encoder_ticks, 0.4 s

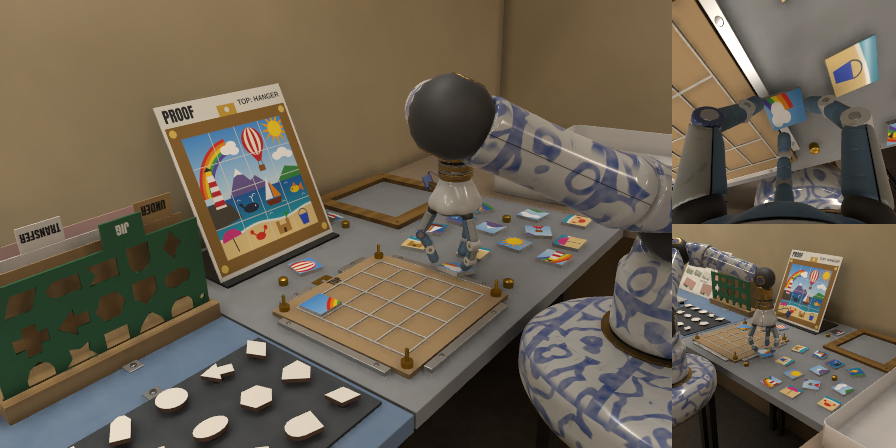R joints -61 63 -90 124 67 75 79, 427 -10 857, 0 0 -100, -74 -67 0, 53, tips 0 -35 147, 29 17 147, -30 17 147. Torso joints 466. Base. Camera -178 769 1321, 71 -59 -37, -66 -75 -6
1352,2766,1030,3456,2815,2900,2943,53,0,-35,147,29,17,147,-30,17,147,466,0,0,2048

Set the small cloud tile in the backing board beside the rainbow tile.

1412,2730,1061,3448,2823,2927,2903,56,0,-37,147,31,18,147,-32,18,147,466,0,0,2048
